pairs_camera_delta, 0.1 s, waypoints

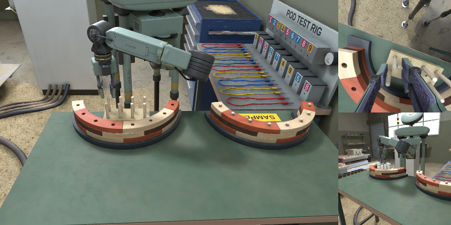R -251 -80 1036, -4 82 57, 92 -20 34, 30. Base. Camera 636, 4 -82 -58

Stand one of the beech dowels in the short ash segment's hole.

position x=-1 y=+17 z=+13 rotation rx=+0.2 ry=-0.4 rz=-0.2 grip=-30 | base forward=+0 left=+0 turn_left=+0.0
